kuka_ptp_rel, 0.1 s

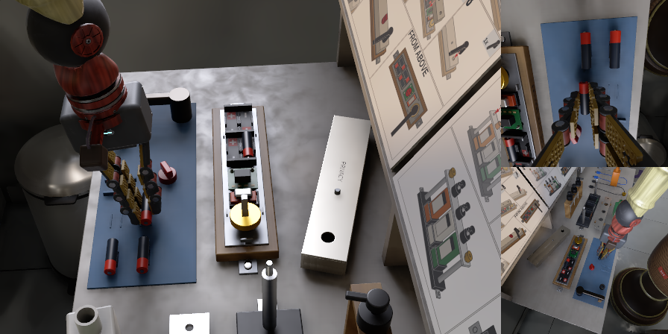R joints 20 23 26 118 -22 5 -54, 461 -167 35, 12 -8 -99, -81 56 -14, 13. Torso joints 255. Camera 219 -725 707, 42 56 -72, 79 -62 -2

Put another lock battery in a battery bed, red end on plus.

PTP_REL {A1 -1.53, A2 0.62, A3 -0.67, A4 -1.99, A5 0.57, A6 1.57, A7 0.87}
GRIP(7.0)
